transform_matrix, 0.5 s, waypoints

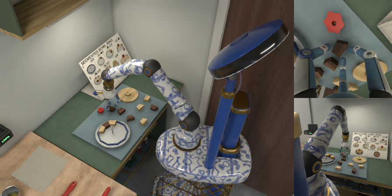R 548 -239 50, 0 0 -100, -28 -96 0, 42, tips 0 -42 147, 20 11 146, -19 11 146. Base. Camera 161 1000 1380, 9 -70 -70, -99 -12 -1
matrix: 0.960 -0.281 -0.005 0.548 -0.281 -0.960 -0.002 -0.239 -0.004 0.003 -1.000 0.050; gripper: 0.042; thumb: 0.000 -0.042 0.147; index: 0.020 0.011 0.146; middle: -0.019 0.011 0.146
base: 0.000 0.000 0.000

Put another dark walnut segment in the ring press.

matrix: 0.960 -0.280 -0.003 0.547 -0.280 -0.960 -0.002 -0.239 -0.002 0.003 -1.000 0.038; gripper: 0.041; index: 0.019 0.011 0.146
